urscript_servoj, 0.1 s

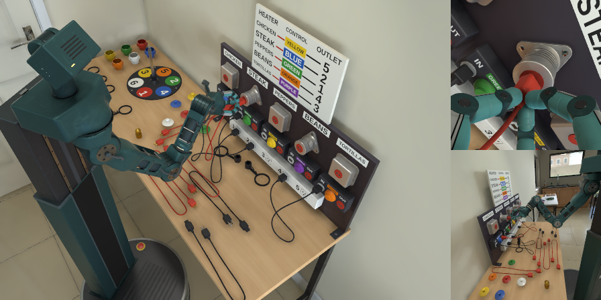R joints -63 32 115 30 -99 63, 303 540 314, 49 78 -40, 84 -29 46, 5, tips 0 -13 151, 7 4 149, -10 6 150. Torso joints 675. Base. Camera 704 -571 1308, -25 63 -73, 92 38 1
servoj([-1.1070, 0.5576, 1.9991, 0.5306, -1.7276, 1.0996])
rq_move(246)
set_thumb([0.000, -0.013, 0.151])
set_index([0.007, 0.004, 0.149])
set_middle([-0.010, 0.006, 0.150])
set_torso([0.675])
set_base([0.000, 0.000, 0.0000])

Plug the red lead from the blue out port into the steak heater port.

servoj([-1.1037, 0.5692, 1.9584, 0.5326, -1.7019, 1.0775])
rq_move(255)
set_thumb([0.000, -0.007, 0.148])
set_index([0.003, 0.002, 0.147])
set_middle([-0.001, 0.001, 0.147])
set_base([0.000, 0.000, -0.0001])
